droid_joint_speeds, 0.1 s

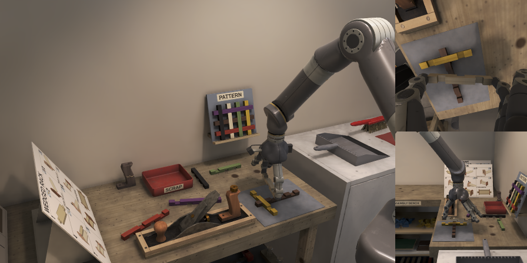R joints 16 35 1 107 -13 42 14, 575 -149 74, 2 -2 -100, 78 -63 3, 143, tips 0 -86 177, 30 121 160, 0 81 179, -30 112 168. Torso joints 819. Base. Camera -20 894 793, 62 -67 -41, -73 -68 1

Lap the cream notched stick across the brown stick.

[0.33, -0.02, 0.19, 0.16, -0.12, -0.09, -0.77, 0.16, 0.000, 0.000, 0.000, 0.000, 0.000, 0.000, 0.000, 0.000, 0.000, 0.000, 0.000, 0.000, 0.000, 0.000, 0.000, 0.00]
